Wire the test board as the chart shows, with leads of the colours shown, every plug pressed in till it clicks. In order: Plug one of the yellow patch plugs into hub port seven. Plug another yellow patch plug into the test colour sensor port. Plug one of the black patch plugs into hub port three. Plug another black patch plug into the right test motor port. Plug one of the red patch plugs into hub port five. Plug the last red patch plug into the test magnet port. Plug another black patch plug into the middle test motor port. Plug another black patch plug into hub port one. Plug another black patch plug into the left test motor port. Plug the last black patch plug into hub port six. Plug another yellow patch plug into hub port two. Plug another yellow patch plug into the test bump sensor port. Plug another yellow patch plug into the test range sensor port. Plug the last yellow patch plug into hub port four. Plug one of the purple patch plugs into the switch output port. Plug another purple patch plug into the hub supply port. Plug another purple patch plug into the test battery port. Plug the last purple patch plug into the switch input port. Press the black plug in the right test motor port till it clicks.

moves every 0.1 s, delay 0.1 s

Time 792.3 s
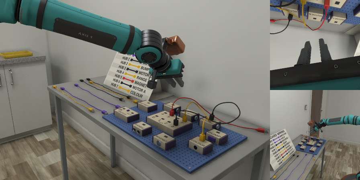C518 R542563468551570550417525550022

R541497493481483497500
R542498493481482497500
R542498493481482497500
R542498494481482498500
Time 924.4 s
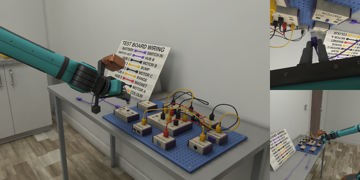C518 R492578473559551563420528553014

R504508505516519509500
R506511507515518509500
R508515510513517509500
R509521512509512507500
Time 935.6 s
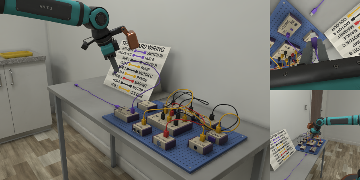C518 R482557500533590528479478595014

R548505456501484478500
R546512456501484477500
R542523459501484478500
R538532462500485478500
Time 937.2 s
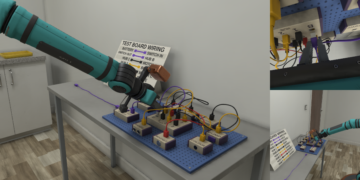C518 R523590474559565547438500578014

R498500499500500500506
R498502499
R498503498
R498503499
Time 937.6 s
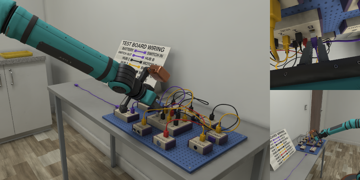C518 R523590474559566547438500578014

R498503499
R498502499
R496502497
R494502495
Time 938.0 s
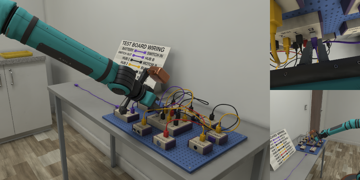C518 R523591473559565547438500578014

R492502494
R491501493500500500506
R493502495
R497502498499500501506
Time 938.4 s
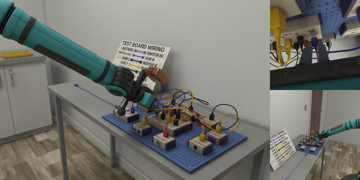C518 R521592472560565547438500578015

R499503499
R499503500
R499502500
hold
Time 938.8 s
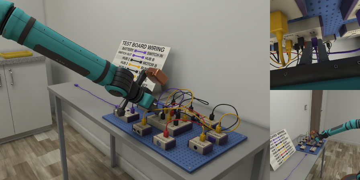C518 R521592472560565547438500579014

hold
hold
hold
R499502499500500500490
R499504499
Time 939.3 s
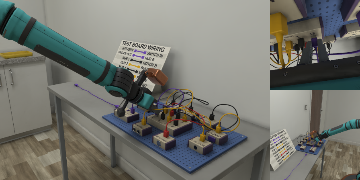C518 R521593472560565547438500579014

R500508500
R501510501
R501510501500500501500
hold
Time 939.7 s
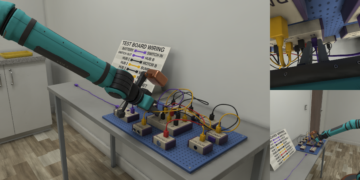C518 R521594472560565547438501579014

R500502500
R499500500
hold
hold
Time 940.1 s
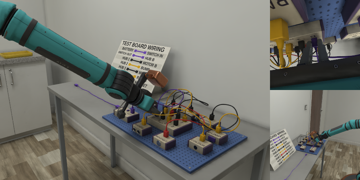C518 R521594472559565547438500578014

hold
hold
R499500500500500500510
R499500500500500500508
hold
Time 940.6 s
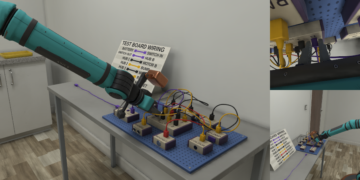C518 R521595472559566547438500578024

R499498499
R495492496
R489483492
R486467489499498500500
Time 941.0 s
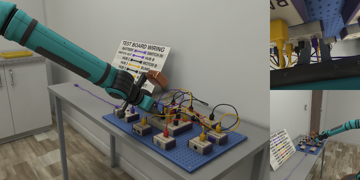C518 R521594472559566547438500578022

R486450490496496500500
R490441493491492501500
R492443496486488501500
R493450500483485501500
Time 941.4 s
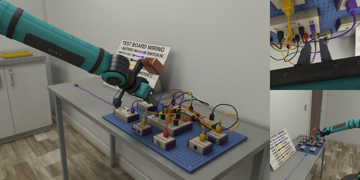C518 R517578469556569546433505574022

R490457504481483502500
R486463511480482502500
R482470517480482502500
R478478523480482502500
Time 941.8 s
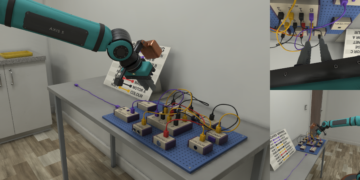C518 R514567471547578541421516560022

R475486527481482502500
R474492530481481502500
R474496531481481502500
R474497531481481502500
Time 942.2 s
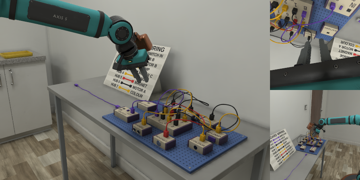C518 R507563480538587532411525538022

R474498531481482502500
R473498531480482502500
R473499531480482502500
R473500531480482502500
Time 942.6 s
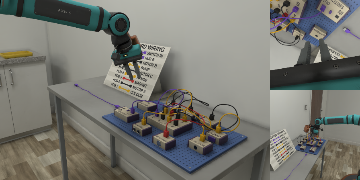C518 R499563490531593519405529514022

R474503531481482502500
R475507531481482502500
R475512530481481502500
R476516528481481502500
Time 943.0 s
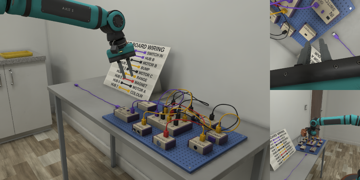C518 R491564499527596504404527489022

R478521525480481502500
R480525522480482502500
R483529520480482502500
R485532517481482502500
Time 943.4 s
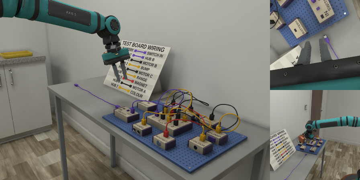C518 R484572508526596487410519461022

R487534514481482502500
R489538512481482502500
R490543511481483502500
R490546511484485501500
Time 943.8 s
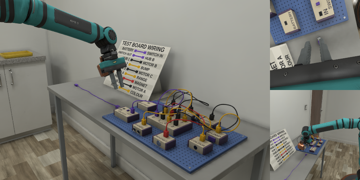C518 R481583512527593474418508444022

R491544510489490501500
R492533507
R495519504
hold
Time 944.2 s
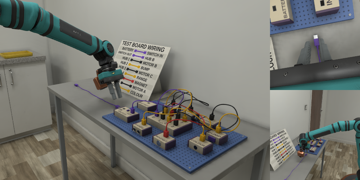C518 R479596515530589466424500434022

hold
hold
hold
R499509499500502500500
R499519499500503500500
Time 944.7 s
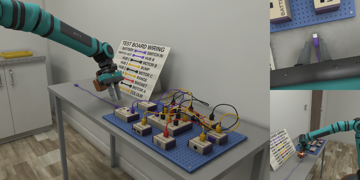C518 R478597516530589466425500434022

R499524499
R499521500
R499513500
hold
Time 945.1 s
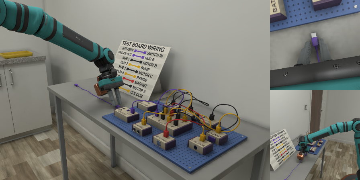C518 R478604516529589465423500436022

hold
R499499499500500499478
hold
hold
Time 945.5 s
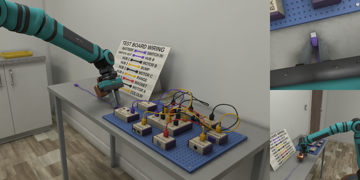C518 R478605516529589465423500436014

hold
R499496500
R500486499501501500500
R501473498502501500500
R505459493507503500500
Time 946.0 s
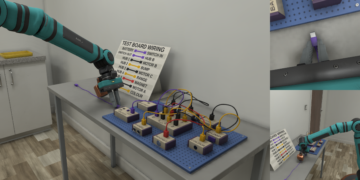C518 R479604516529589465423500437014

R509452488513506499500
R512452486519508498500
R513456485522510497500
R512461486523511496500
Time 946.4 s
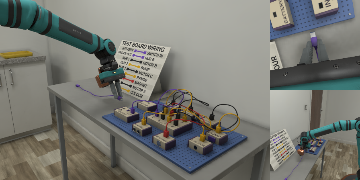C518 R481592513528592473420507441014

R513465485523511496500
R515468482523512496500
R517471479523512496500
R520475476522513495500
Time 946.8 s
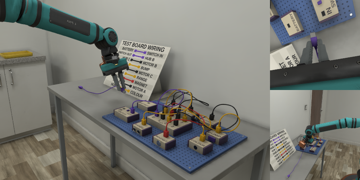C518 R485581508529595494414524455014

R521480474522513495500
R522485473522513495500
R523489472522514495500
R525491472522514495500
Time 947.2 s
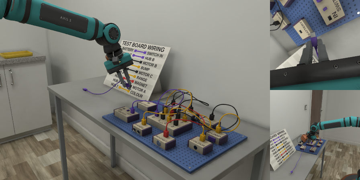C518 R492574501534593512410536475014

R526494474521514495500
R526494482521514495500
R525495491521514495500
R522495501521515496500
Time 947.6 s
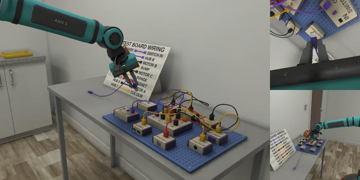C518 R500572493542587528410544498014

R517495508521515496500
R513495512522515497500
R510495515522514497500
R509497516522514498500
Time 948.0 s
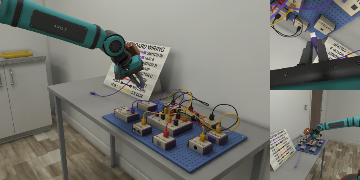C518 R507571495551576540414544526014

R509499517521515499500
R509500517521515501500
R508503516521515502500
R508506515521515503500
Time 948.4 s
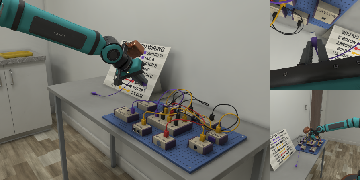C518 R510571500559565548420536549014

R508509514521515504500
R508512513520515506500
R507516511519515507500
R506521509517513508500
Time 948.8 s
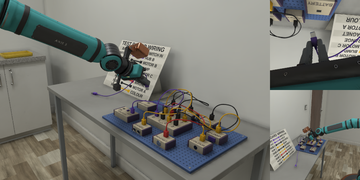C518 R513574504563558551428521566014

R505525508514511507500
R505527507511509506500
R503527506
R502527505
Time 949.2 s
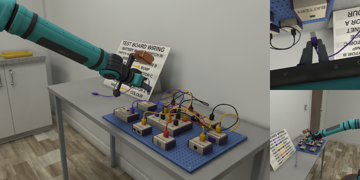C518 R515582508566555552437502577014

R501521503501501501500
R500513501
hold
hold
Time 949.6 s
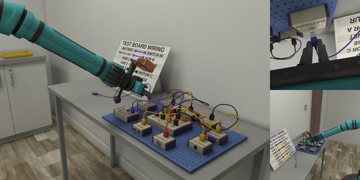C518 R516589509566555552438500578014

hold
R499499500
hold
hold
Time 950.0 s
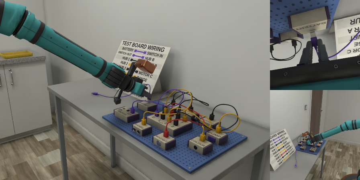C518 R516589509566555552438500578014

hold
R498499500501500500506
R498500500
R498502500
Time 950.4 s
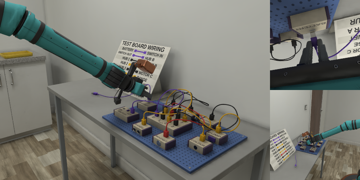C518 R516590509566555552438500578014

R499503500
R499503499
R498502499
R496502497
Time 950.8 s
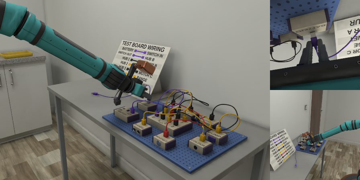C518 R516591509566555552438499578014

R494502496
R495502496500500500506
R496502498
R498503499499500500506
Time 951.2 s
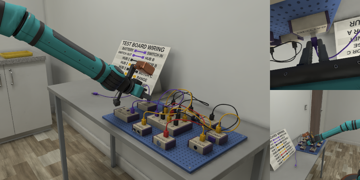C518 R515591508566554553438499578014

R499503500
R499503500
hold
hold
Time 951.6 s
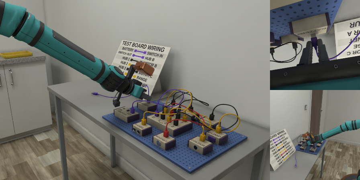C518 R515592508566554552438500578014

hold
hold
R499503500500500500490
R499504500
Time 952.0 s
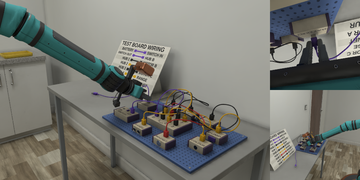C518 R515592508566554552438500578014

R500507500
R500509501
R501509501
hold
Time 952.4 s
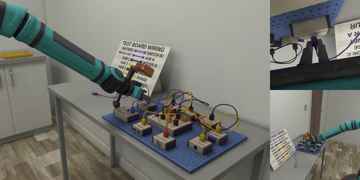C518 R515593508566553553438500578014

R500502501
R499499500
hold
hold
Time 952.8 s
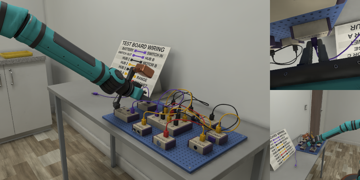C518 R515594508566554552438500578014

hold
hold
R499499500500500500510
R499499500500500500508
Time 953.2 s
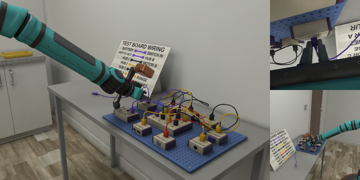C518 R515594508566554552438500578014

hold
hold
R498496498
R492489494
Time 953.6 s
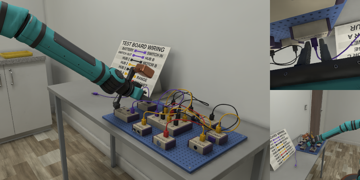C518 R515594508566554552438500578022

R486481489
R484477488500500501500
R485478488
R487481491500500502500
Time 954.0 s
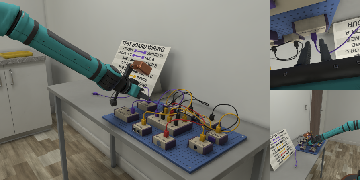C518 R511589506566554552438500578022

R488482491500499502500
R488482492500499502500
R488481491500499502500
R487482493499499504500
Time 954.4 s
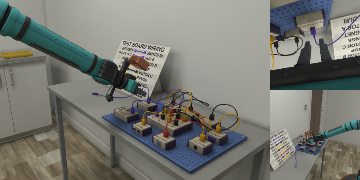C518 R508584503564556553437499578022

R484481495499499506500
R481481496498499509500
R479481497498498510500
R477481499498498512500
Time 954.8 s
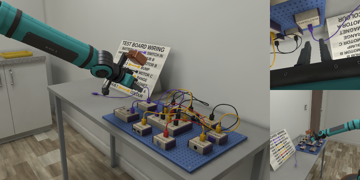C518 R503579502560560553436495577022

R470481507497498516500
R463484516495498520500
R458489525493499523500
R456493530491500524500
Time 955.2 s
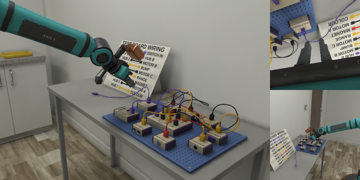C518 R492573506545573551437486576022

R456497533490502524500
R457498535490503523500
R458499535490506523500
R458498534490508522500
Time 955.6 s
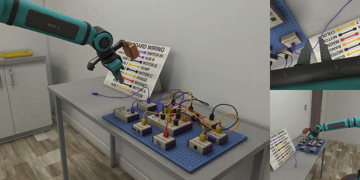C518 R479573516526587542444479580022

R459498533490510521500
R461499532490512520500
R463498531490514520500
R464499530491515519500
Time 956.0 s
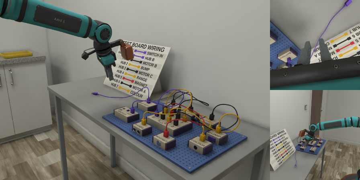C518 R467573526510595529459477588022

R466499529492516518500
R467500528492517518500
R469501527493518517500
R471503526493519517500
